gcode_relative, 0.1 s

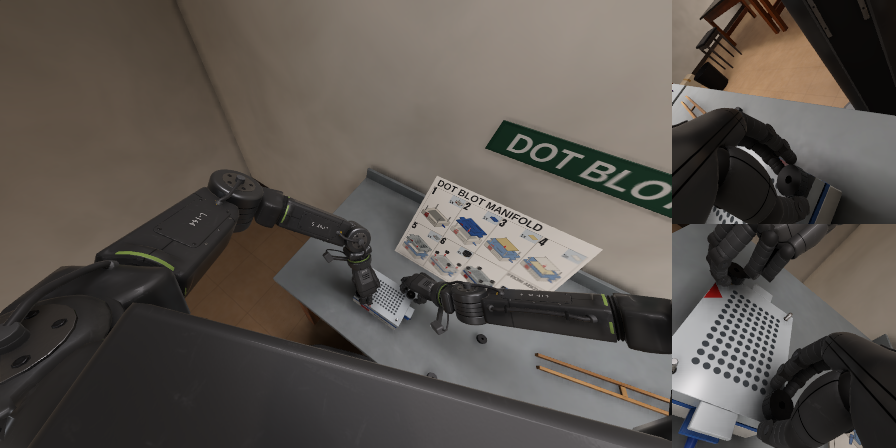R 360 -159 77, 0 -1 -100, 63 78 0, 28, tips 12 19 105, 21 59 106, 5 59 105, -8 34 50, -18 33 44. L 332 -11 79, 1 1 -100, 81 59 2, 28, tips 11 -19 104, 20 -60 106, 5 -59 105, -8 -33 50, -18 -33 45. Base. Camera 123 14 750, 54 12 -83, 22 -98 0

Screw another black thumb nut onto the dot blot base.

T1 G91 G1 X0.4 Y-0.3 Z0.4 A-0.4 B-0.1 C8.7 S17.4
T1 M100 (thumb) 0.0 4.3 0.0
T1 M100 (index) -0.2 -5.7 0.0
T1 M100 (middle) 0.0 -2.3 0.0
T2 G91 G1 X-0.6 Y0.5 Z-0.6 A0.2 B0.0 C8.6 S19.2
T2 M100 (thumb) 0.3 -3.6 0.0
T2 M100 (index) 0.0 2.4 0.1
T2 M100 (middle) 0.0 1.2 0.1
